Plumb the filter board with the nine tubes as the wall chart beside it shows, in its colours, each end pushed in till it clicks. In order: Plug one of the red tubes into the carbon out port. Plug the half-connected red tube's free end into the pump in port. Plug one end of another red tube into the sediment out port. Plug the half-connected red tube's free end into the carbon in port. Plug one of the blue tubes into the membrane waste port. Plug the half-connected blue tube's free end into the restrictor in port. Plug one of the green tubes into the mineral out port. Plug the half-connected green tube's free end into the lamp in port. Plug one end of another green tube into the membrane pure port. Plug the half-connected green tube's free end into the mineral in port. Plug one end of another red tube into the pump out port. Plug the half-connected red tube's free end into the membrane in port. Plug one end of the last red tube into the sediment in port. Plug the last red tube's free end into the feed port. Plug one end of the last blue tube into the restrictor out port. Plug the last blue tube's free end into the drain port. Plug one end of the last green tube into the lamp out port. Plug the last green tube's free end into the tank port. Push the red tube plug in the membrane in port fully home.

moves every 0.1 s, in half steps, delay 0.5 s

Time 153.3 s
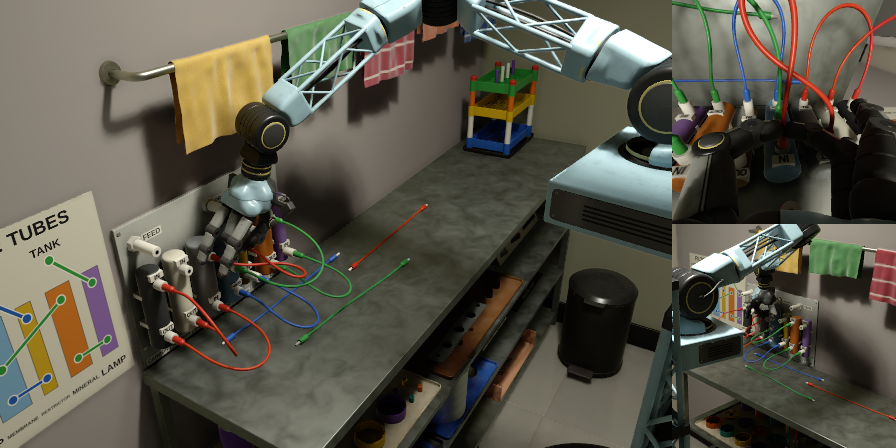C528 R444663536478597501443488419000t500486659i530597675m500509661r470598675e550540581

Rr500509492
R503494500m500503500
R521476499500494500500t500499500
R543458503500484497500e535472530
R568460527499468494500e557478557
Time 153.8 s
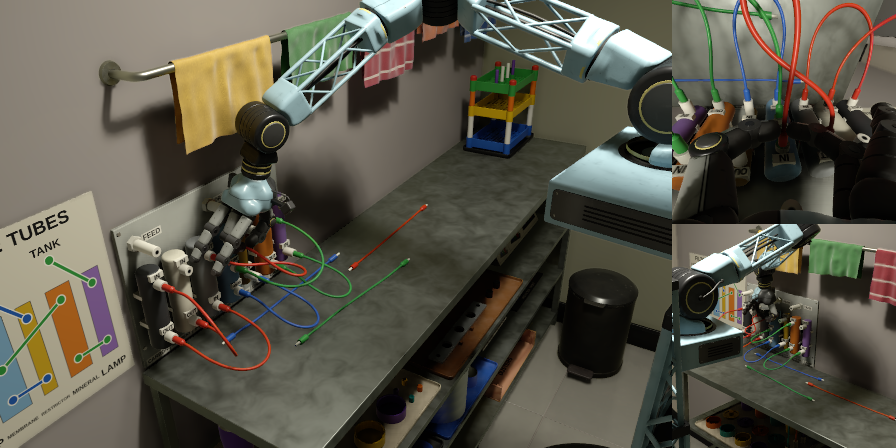C528 R444662537478597501443488419013t500481658i530622659m500517660r470622659e550540581

R583474557499454494500e577486577
R588496579499444494500e584506588
R587514587499440492500e579528587
R581532588500440490500e570546580
R578544586503438490500e563550569
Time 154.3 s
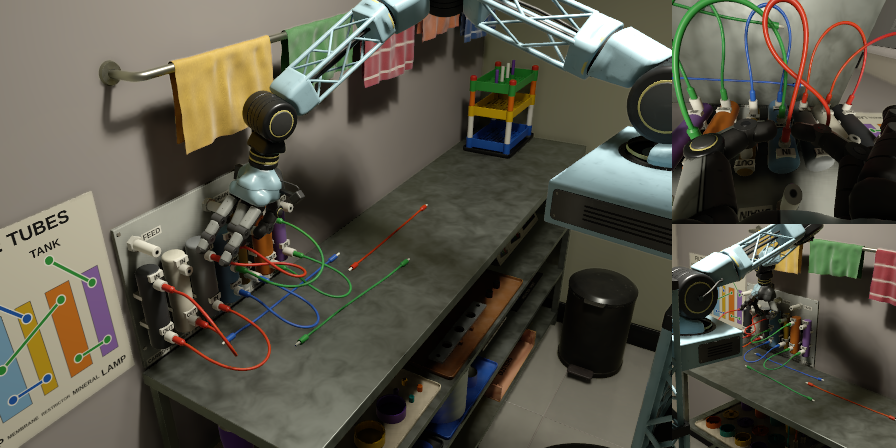C528 R452655538479598498454489412017t500479658i530624657m500519660r470624657e557535587

R573558585505436491500e553556559
R567570583505436494500e545560550
R560580582505438494500e538564542
R556584581505442494500e530560533
R550588579506446495500e525558527
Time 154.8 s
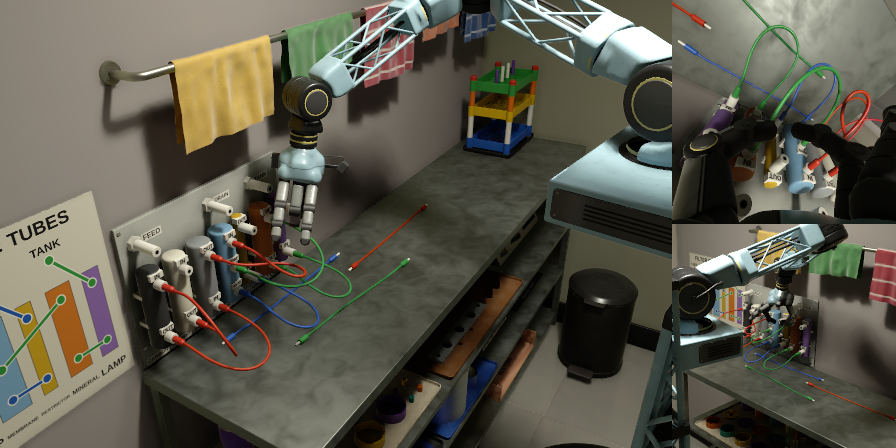C528 R475660560489599490507491401017t500479658i530624657m500519660r470624657e578541609

R544592580508448496500e523556523
R542588573507454498500e517554518
R540580566507460498500e522546517
R535562550506470499500
R527544536503482500500
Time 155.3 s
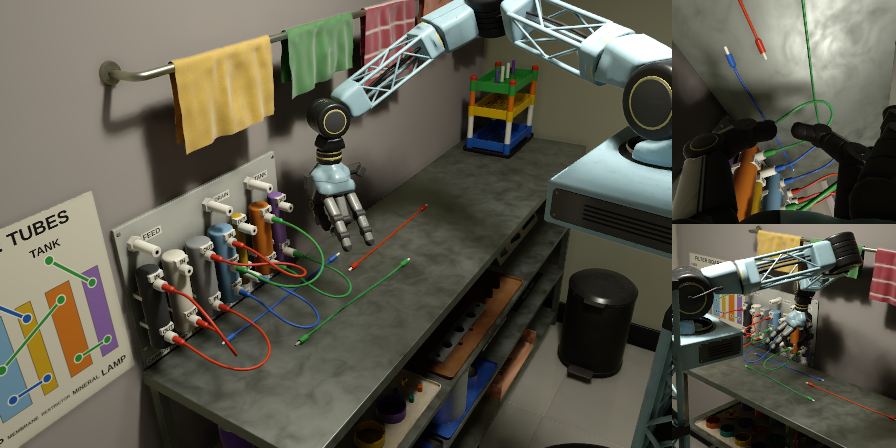C528 R493684585501600491564493423017t500479658i530624657m500519660r470624657e588558620

R515522519503492500500
hold
hold
R498498499500500500500
R500500500
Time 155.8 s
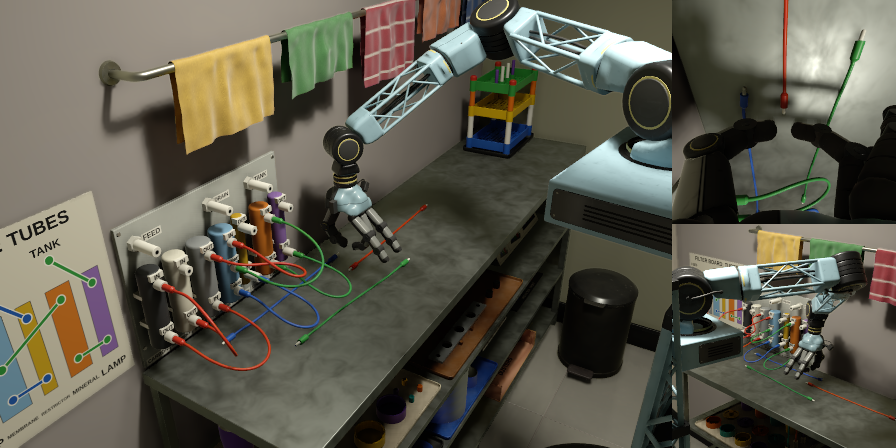C528 R502702599504600495583494445017t500479658i530624657m500519660r470624657e594570625

R503508502
R509528507
R515546514e506528505
R515550514501502498500e500536503
R511546509
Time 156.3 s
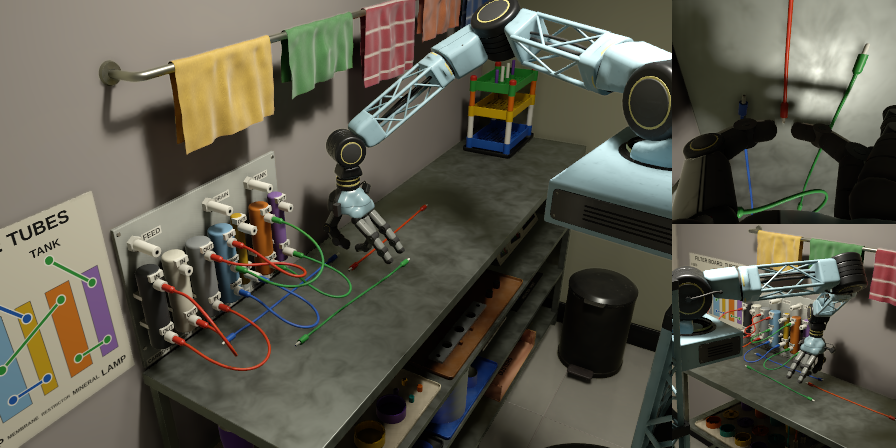C528 R503702600504600496583495445017t500479658i530624657m500519660r470624657e594570625

R505538504
R503528502t500503500m500497500
Rt500505500m500495500
R502502501m500495500
Rt500504501m500495500
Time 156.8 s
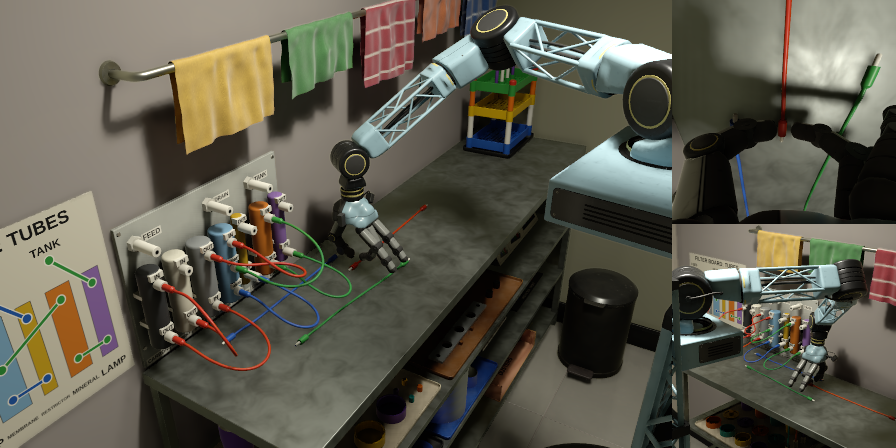C528 R506714602505600497583494444017t500479658i530624657m500519660r470624657e594577625

Rm500495500
Rt500503501m500495500
R500502500t500500501m500495500
Rt500501499i500499501m500496498r500499501
Rt500504497i500495505m500491495r500497503
